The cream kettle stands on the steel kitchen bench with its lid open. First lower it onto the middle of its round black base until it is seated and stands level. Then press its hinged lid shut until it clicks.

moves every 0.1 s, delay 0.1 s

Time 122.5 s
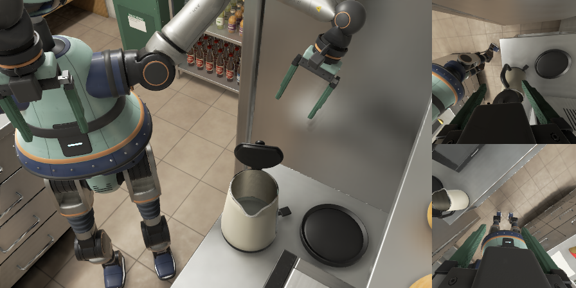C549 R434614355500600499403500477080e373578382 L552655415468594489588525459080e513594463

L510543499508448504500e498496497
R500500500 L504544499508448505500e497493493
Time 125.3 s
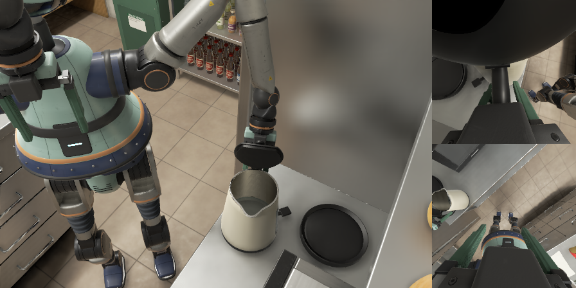C549 R434614355500600499403499477080e373578382 L529705392491587451401500517040e513588444

hold
L499500497
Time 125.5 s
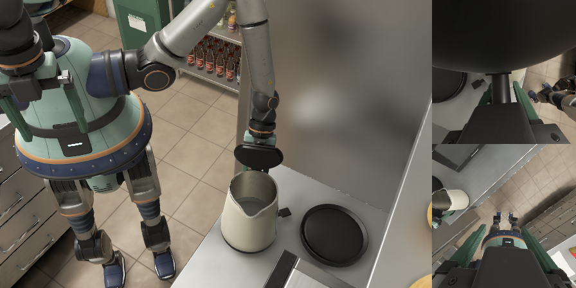C549 R434614355500600499403499477080e373578382 L529705391492587451401500517040e514589443

hold
L499499499499501500460
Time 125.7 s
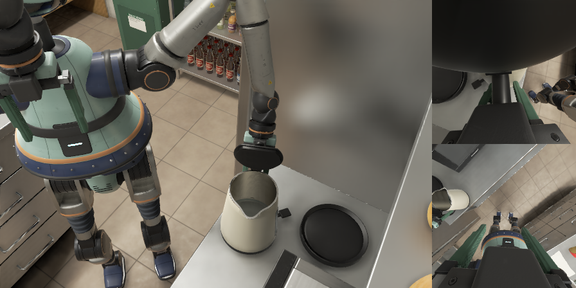C549 R434614355500600499403499477080e373578382 L529705391492587451401500517040e514589443

hold
hold
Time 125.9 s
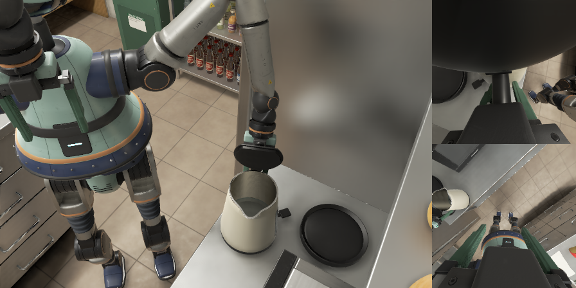C549 R434614356500600499403499477080e373578382 L529705391492587451401500517028e514589444

hold
hold
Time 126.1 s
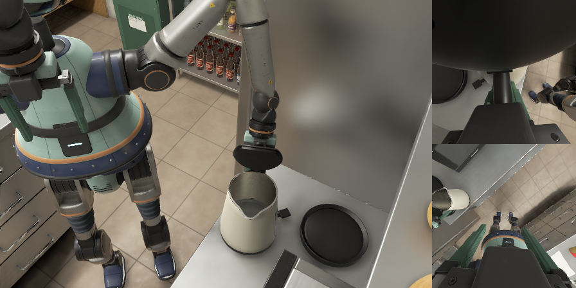C549 R434614356500600499403499477080e373578382 L529705391492587451401500517024e514589444

hold
L499498499
